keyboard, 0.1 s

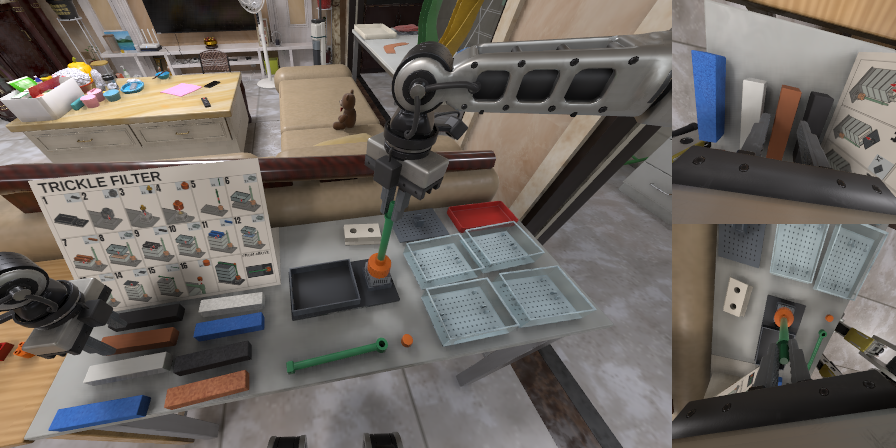R 98 306 313, 0 100 0, 63 0 -77, 15. L -426 494 162, 0 100 0, -15 0 99, 39. Base. Camera 1314, 0 74 68, 100 0 0

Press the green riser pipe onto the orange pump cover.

R> z15
